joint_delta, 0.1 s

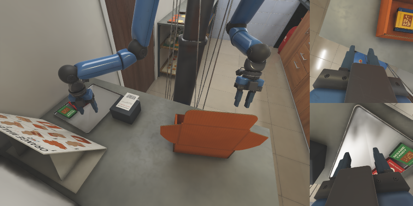R joints 48 12 84 0 -96 -64, 365 -531 59, 0 -1 -100, 27 -96 0, 60. L joints -1 -35 133 2 -73 -4, 317 210 121, 42 -4 -90, -8 -100 1, 35. Torso joints 810. Base. Camera 799 -136 610, -68 -8 -73, -10 99 -2

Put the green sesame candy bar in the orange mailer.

R505504492503503495500 L485498503491500516500 B494475453
